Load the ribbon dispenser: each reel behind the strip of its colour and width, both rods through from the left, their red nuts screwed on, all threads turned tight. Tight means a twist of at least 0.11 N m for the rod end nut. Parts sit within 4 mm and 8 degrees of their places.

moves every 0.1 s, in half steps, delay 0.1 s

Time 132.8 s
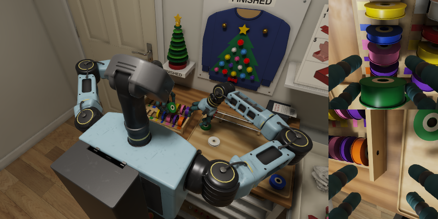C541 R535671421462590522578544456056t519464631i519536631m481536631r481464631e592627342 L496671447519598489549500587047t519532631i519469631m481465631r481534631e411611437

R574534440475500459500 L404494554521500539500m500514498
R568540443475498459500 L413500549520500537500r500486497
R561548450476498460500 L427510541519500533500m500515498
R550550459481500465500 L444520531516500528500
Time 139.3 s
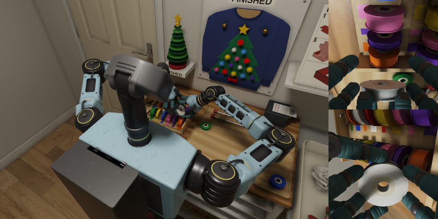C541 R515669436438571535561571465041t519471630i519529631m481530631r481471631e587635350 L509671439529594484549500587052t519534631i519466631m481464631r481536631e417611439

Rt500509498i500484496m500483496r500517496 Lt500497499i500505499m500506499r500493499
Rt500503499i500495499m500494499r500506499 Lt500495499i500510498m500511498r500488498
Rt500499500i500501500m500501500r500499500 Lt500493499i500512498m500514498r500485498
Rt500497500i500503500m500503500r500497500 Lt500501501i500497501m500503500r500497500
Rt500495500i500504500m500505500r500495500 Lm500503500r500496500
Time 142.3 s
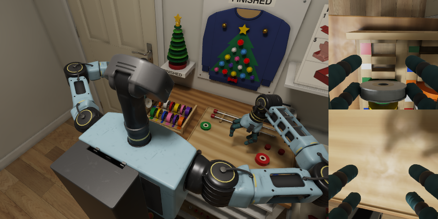C541 R583674390481598511585522452056t519464631i519536631m481535631r481464631e599626306 L465675465490599505549500587048t519532631i519468631m481466631r481534631e399611433

R600538429484500472500 Lr500483497
R581548440486500476500 Lm500518497
R560550455488500479500 Lr500482497
R534536475
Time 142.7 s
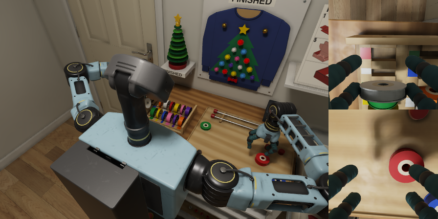C541 R600680379496600503587505451056t519464631i519536631m481535631r481464631e598626300 L464675465489599506549500587048t519532631i519468631m481466631r481534631e400611433

R516518488 Lm500519497
Lm500519496r500481496
hold
Lm500520496r500480496
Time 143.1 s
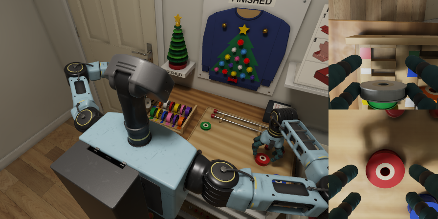C541 R603684377500600500587500451056t519464631i519536631m481535631r481464631e598626300 L464675465489599506549500587048t519532631i519468631m481466631r481534631e400611433

hold
Lr500479496
Lm500521496
R497498499 Lm500521496
Lm500522495r500478496
R497498499 Lr500478495
Lr500477495
Lm500523495
hold
Lr500476495
R500508500 L499506498m500524494
R503524501 L499518498r500476494
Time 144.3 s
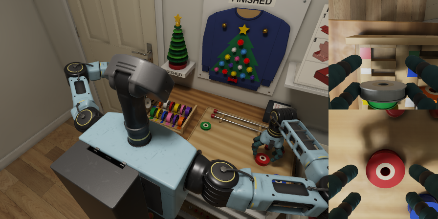C541 R603684377500600500587500451056t519464631i519536631m481535631r481464631e598626300 L465675465489599506549500587048t519532631i519468631m481466631r481534631e400611433

R504536500 L499528498499500498500m500525494r500475494
R504542500 L497534499499498498500
R504542500t500505500i500495500m500495500r500505500 L497532499
R502540499 L497528499r500474494
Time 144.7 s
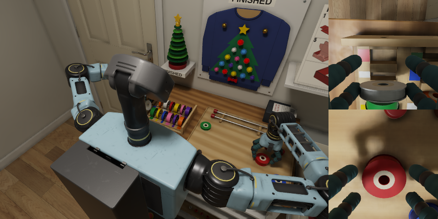C541 R604690377500600500587500451056t519464631i519536631m481535631r481464631e598628301 L465680465490599506548500588048t519532631i519468631m481466631r481534631e400613434

R499532498t500505500i500495500m500495500r500505500 L496522498m500526494
Rt500504500i500495500m500495500r500505500 L497514499m500526493
Ri500495499m500495499r500505499 L496508500m500527493r500473493
Rt500508498i500487497m500486497r500514497 L492506502
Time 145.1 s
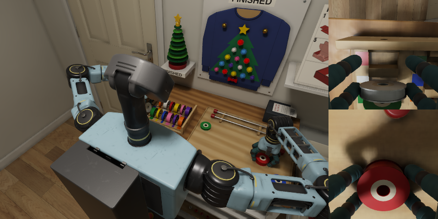C541 R604695377500600500587500451045t519470631i519531631m481531631r481469631e598629301 L464684465490599505548500588048t519532631i519468631m481466631r481534631e400614434

Rt500514496i500479494m500478494r500522494 L494506501502500503500
Rt500515496i500478494m500477493r500523493 L499506498504500511500m500528493
R499488498t500513497r500522494 L508506493510500520500m500528493r500472493e541484515
R499468498i500478494 L514508489517500529500m500528492
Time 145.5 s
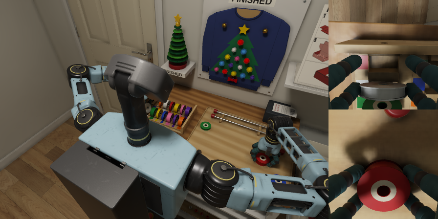C541 R604695377500600500587500451041t519472630i519529630m481529631r481471631e598629301 L464685465485599508548501588048t519532631i519468631m481466631r481534631e402614435

R488444507504500507500 L518508487521500536500t500512500i500487500m500516497r500484497
R467430522510500517500 L518508487522500538500t500515500i500485500m500512498r500489498
R439432543514500527500 L513508490517500529500m500509499r500491499
R415444560516500530500 L506506494510500517500m500507499r500493499
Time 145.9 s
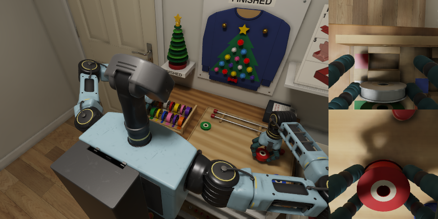C541 R599685380492600505587509451041t519472630i519529630m481529631r481471631e598627301 L467686463465592519548500588073t519545631i519456632m481466631r481535631e415611438

R399458572517500532500e506498545 L501504497m500505500r500495500
R390468577518500531500e505498551 Lm500503500r500497500
R388472578518500531500 Lm500501500r500499500
R388472578518500531500 Lm500498500r500502500
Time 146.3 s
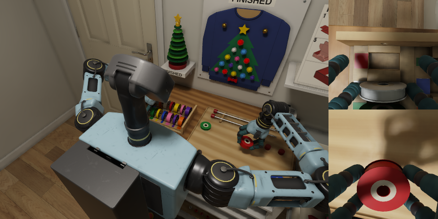C541 R584679392477596513584526453041t519472630i519529630m481529631r481471631e599627307 L467687463462590521548500588077t519547631i519454631m481465631r481535631e417611439

R389474580518500534500 Lm500496500r500504500
R388474581518500534500 Lm500495500r500505500
R388474581519500533500 Lm500492500r500508500
R386474579518500531500 Lm500492500r500508500
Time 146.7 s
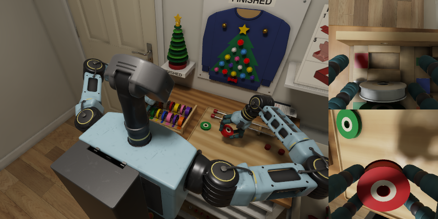C541 R565675406460589522577546456041t519472630i519529630m481529631r481471631e599628316 L467687463462590521548500588077t519547631i519454631m481461631r481539631e417611439

R387476576518500531500e489512564 L499488498
R387480572518500531500e486518562 L499466498
R397484561516500528500e484520556 L501442497498500497500
R413488549514502524500e486520543 L502422496494500490500
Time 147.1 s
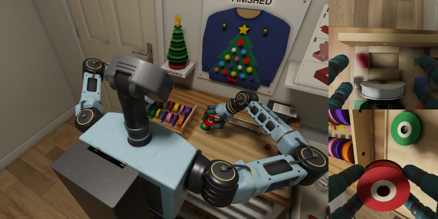C541 R544670420444577531567564463041t519472630i519529630m481529631r481471631e596632329 L467682463463591520548500588077t519547631i519454631m481454632r481546631e416609438

R438492532510502517500 L523418484489500481500
R465496516 L552428467485500474500m500499500
L583446451483500471500t500498500i500503500m500502500r500498500
L602464441483500468500t500495500i500508500m500508500r500492500e537486504
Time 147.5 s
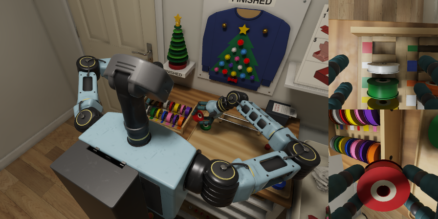C541 R536669424439571534562570465041t519472630i519529630m481529631r481471631e595633333 L474670459475596513548500588077t519547631i519454631m481454632r481546631e414606437

R500500500 L611476436483500468500t500499500i500502500m500502500r500498500
L614480434483500468500t500495500i500507500m500507500r500492500
L615482432482502469500t500501500i500497500m500497500r500503500
L615484432482502469500
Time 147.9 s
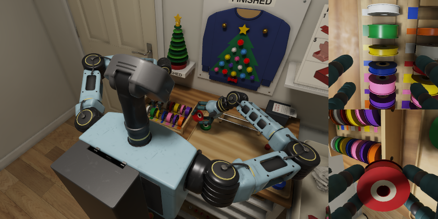C541 R536669425438571534562571465041t519472630i519529630m481529631r481471631e595633333 L491667450490599506548500588067t519543631i519459631m481459632r481540632e420604438

L615484432481500467500
L614484434482500466500
L610486435483500468500e554506501
L603486439484500470500
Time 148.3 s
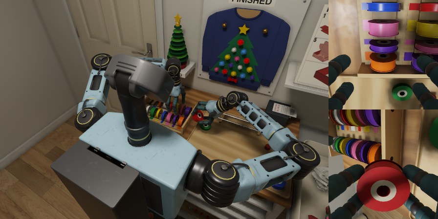C541 R536669425439571535562570465041t519472630i519529630m481529631r481471631e595633333 L511664439508600495549500587073t519545631i519456631m481456632r481544632e429605439

L589488447486500473500
L570490458489500478500
L548494471492500486500
L525498483
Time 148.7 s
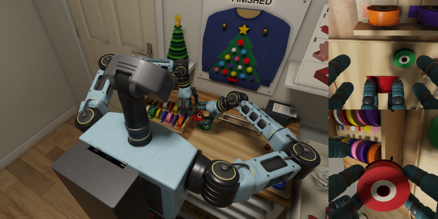C541 R536669425439571535562571465041t519472630i519529630m481529631r481471631e595633333 L527662430522597487549500587073t519545631i519455631m481455632r481545632e438606438

hold
hold
hold
hold
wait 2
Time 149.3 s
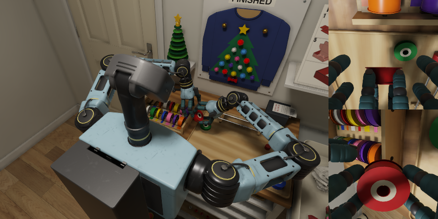C541 R536669425438571535562571465041t519472630i519529630m481529631r481471631e595633333 L528662429523596486549501587073t519545631i519455631m481455632r481545632e439607438

hold
L498498501
hold
Rt499513497i501479494m501478494r501522494
Ri501479494m501478494r501522494
Ri501479494m501478494r501522494
Ri501479494m501477494r501522494
Ri501479494m501477494r501522494 L500506496t500496500i500504500m500504500r500496500
Ri501479494m501477493r501522493 L501518495
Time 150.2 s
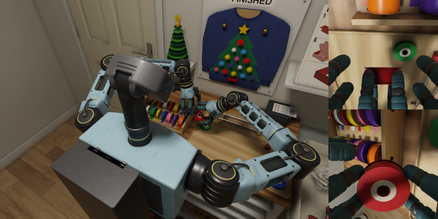C541 R536669425438571535562571465041t519472630i519529630m481529631r481471631e595633333 L528662429523596486549500587073t519545631i519455631m481455632r481545632e439607438

Ri501479494m501477493r501522494 L505528492501500497500t500496500i500504500
Ri501479494m501477493r501522494 L505532492i500503500m500503500r500497500
Ri501479494m501477493r501522494 L505532492t500494499i500509499m500509499r500491499
Ri501479494m501477493r501522494 L505528492500500500500t500495500i500504500m500504500r500496500
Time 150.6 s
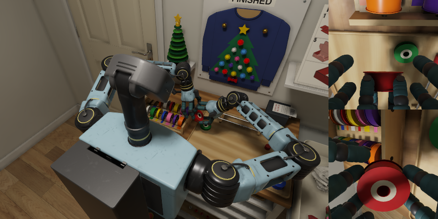C541 R536669425439571535562571465041t519472630i519529630m481529631r481471631e595633333 L529666428524596487549500587065t519541631i519459631m481459632r481541632e439608439

Ri501479494m501477493r501522494 L504522495t500495500i500505500m500505500r500495500
Ri501479494m501477493r501522494 Lt500499500i500501500m500501500r500499500
Ri501479494m501477493r501522494 L499506498t500497499i500506499m500506499r500493499
Ri501479494m501477493r501522494 Lt500494499i500511498m500511498r500488498
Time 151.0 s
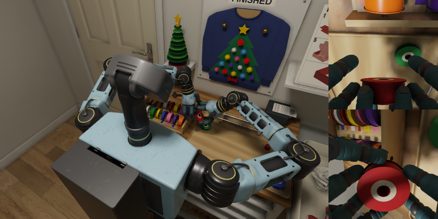C541 R536670425438571534562571465041t519472630i519529630m481529631r481471631e595633333 L530670428524596486549500587054t519535631i519465631m481464631r481537631e441610439

Rt500506499i501489498m501488498r501511498 Lt500492499i500513498m500514498r500485498
Rt500501500i500501500m500501500r500501500
Rt500498500i500502500m500502500r500498500 Lt500502501i500495501m500502500r500497500
Rt500496500i500504500m500504500r500496500 Lm500503500r500496500
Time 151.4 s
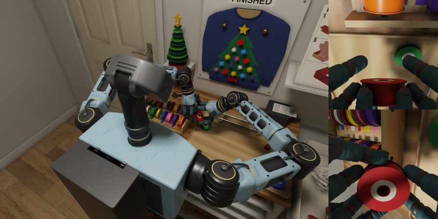C541 R536670425438571534562571465043t519471630i519530631m481530631r481470631e595633333 L530670428524596486549500587035t519528630i519476629m481466631r481535631e441610439

Rt500491500i500508500m500508500r500491500 Lr500495500
Rt500491500i500509500m500508500r500491500 Lm500505500r500494500
Rt500494500i500505500m500505500r500494500
Rr500498500 Lm500506500r500493500
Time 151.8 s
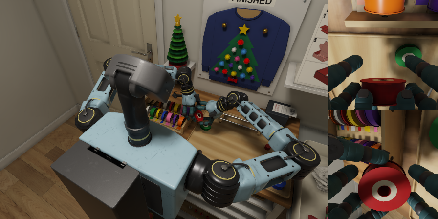C541 R536669425438571535562571465058t519463630i519537631m481537631r481463631e595633333 L530670428524596486549500587046t519532631i519469631m481465631r481535631e441610439

R504492495t499504500i500495500m500495500r500505500 Lm500507500
R516478488t499509500i500487499m500487499r500513499 Lr500492499
R530470475501498497500t500504500i500495500m500495500r500505500 Lm500508499r500492499
R541470464500496496500t500499500i500501500m500501500r500499500 Lm500509499r500491499
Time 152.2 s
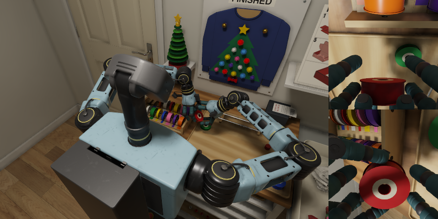C541 R537668424438571535562571465053t518465630i519535631m481535631r481465631e595633332 L530670428524596486549500587047t519532631i519469631m481465632r481535632e441610439

R553482448498490489500i500505501 L492498502
R566496431498484480500m500504500 L478498511502500503500m500510498r500490498
R578508416496478474500m500502500r500498500 L457498521505500509500m500511498
R584514406494476471500t500499501 L434496534507500512500
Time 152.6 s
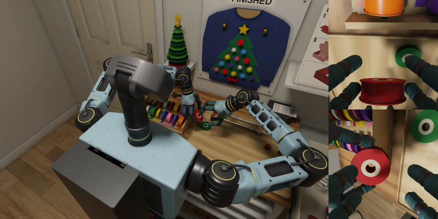C541 R546665416441574532567567468055t519464630i519535631m481535631r481465631e598631325 L529670428524596487549500587047t519532631i519469631m481465632r481535631e440610439

R588516401494474471500 L413496545510500517500m500512498r500489498
R590516400493474469500 L397496554511500519500
R590516400493474469500 L388496562512500523500m500512498r500488498e438484497
R589516398492474467500 L384496564512500523500m500513498r500487498
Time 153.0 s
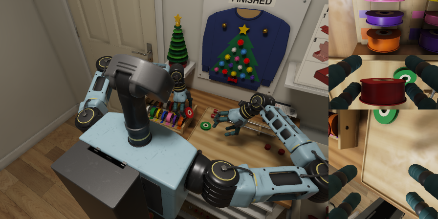C541 R563668398452585521582552478056t518463631i519536631m481536631r481464631e599628309 L514670437514599493549500587047t519532631i519469631m481465631r481535631e428608439

R589516398493474469500 L382496563513500525500
R589518398493474469500 L382496563513500525500m500514498r500486498
R589518398493474469500 L382496563513500525500
R589518398492474467500 L383496565514500524500m500515497
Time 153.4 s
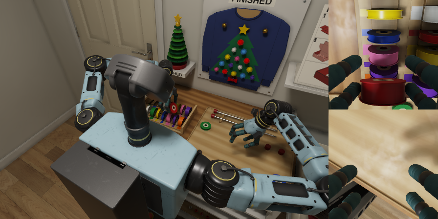C541 R577671383463592514592538488056t518463631i519536631m481536631r481464631e598627299 L497669446503600498549500587047t519532631i519469631m481465631r481535631e419607438

R589518398492474467500 L382496563514500524500r500485498
R589518398492474467500 L382496563514500524500m500516497e446498483
R587522400492474467500 L385498561513500525500r500484498
R584532403492474467500 L391504560513500525500
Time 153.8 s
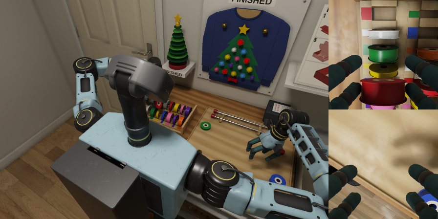C541 R592674366479598507598521501056t518463631i519536631m481536631r481464631e594625287 L477669458490599506549500587047t519532631i519469631m481466631r481535631e408608436

R574542417492476470500 L407514551512500523500m500516497r500483497
R557548436495478475500 L429526537511500519500m500517497r500482497
R537542457496484481500 L453528523508500514500
R519526477 Lm500518497r500481497
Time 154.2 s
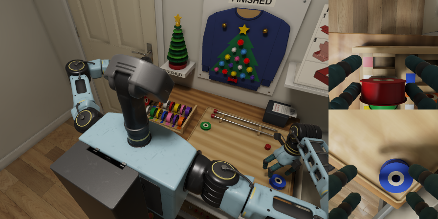C541 R606681351496600501599503516056t518463631i519536631m481536631r481464631e589623276 L460672467477596513549500587047t519532631i519469631m481466631r481535631e401610434

R506512490 L489508504
Lr500481496
R499500498499500498500 Lm500519496r500480496
hold
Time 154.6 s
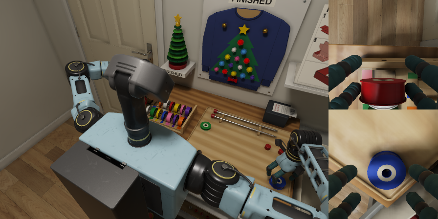C541 R608684349500600500598500519056t518463631i519536631m481536631r481464631e588623275 L458673468474596514549500587047t519532631i519469631m481466631r481534631e401610434

Lm500520496
R499502498 L499502498r500479496
R502516499 L500512500m500521496
R505530501 L500526500r500479495
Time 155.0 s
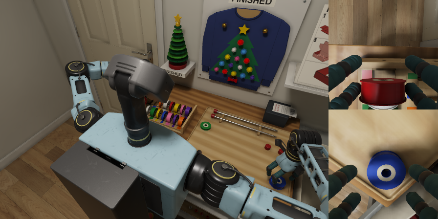C541 R608684349500600500598500518056t518463631i519536631m481536631r481464631e588623275 L458673468474596514549500587047t519532631i519469631m481466631r481534631e401610434

R505540501 L500534500m500522496r500478495
R505542501t500505500i500495500m500495500r500505500 L500538500
R502540499 L499532498
R499536498t500505500i500495500m500495500r500505500 L499526498m500523495r500477495
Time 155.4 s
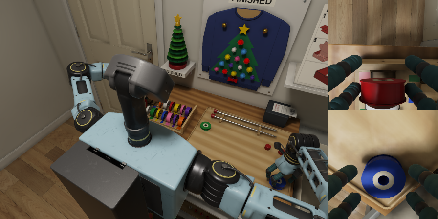C541 R609691350500600500598500518052t518466631i519534631m481534631r481466631e589624277 L458679469474595514549500587047t519532631i519469631m481466631r481534631e402612435

R499524498t500505500i500495500m500495500r500505500 L497518499
Rt500503499i500495499m500495499r500505499 Lm500524495r500477494
Rt500508498i500486497m500487497r500513497 L494508501r500476494
Rt500514496i500478493m500478494r500521494 L492506502501500502500m500524494
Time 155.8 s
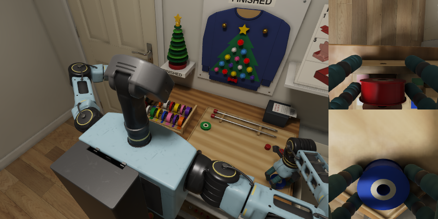C541 R609695350500600500598500519044t519470631i519531631m481530631r481470631e589624277 L458682469474595514549500587047t519532631i519469631m481466631r481534631e402613435

Rt500514496i500477493m500478494r500522494 L494506501503500505500m500525494
R499498498 L501506497507500512500r500475494
R499480498i500479494 L509508492514500524500m500526494
R497458502502502503500 L514512489521500536500t500507500i500493500m500520495r500481495e579484523
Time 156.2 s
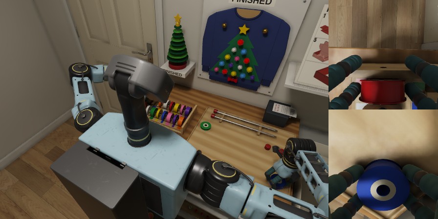C541 R609695350500600500598500519041t519471630i519529631m481529630r481471630e589624277 L457684469470594516549500587047t519532631i519469631m481466631r481534631e405613436

R483438519503510512500 L517512490528500546500t500515500i500484501m500510499r500491499
R466430541503518521500 L517508490529500548500i500485500m500508499r500493499
R446440569504524530500 L512506493524500540500i500490500m500505500r500495500
R429454589505526532500 L507502496516500528500t500503500m500503500r500497500
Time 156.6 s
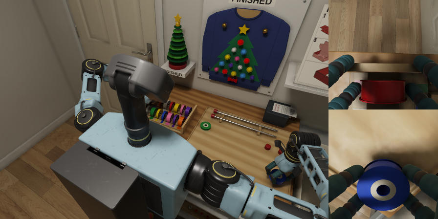C541 R607686352495600501599505514041t519471630i519529631m481529630r481471630e590623278 L460685468450582528548500587070t519544631i519457632m481465631r481535631e417611439

R419466599505526532500 Lm500501500r500499500
R415472604505526532500e529512576 L499500498m500499500r500501500e514502501
R413476605505526532500 L496500498m500497500r500503500
R415476604507526531500 Lm500495500r500505500
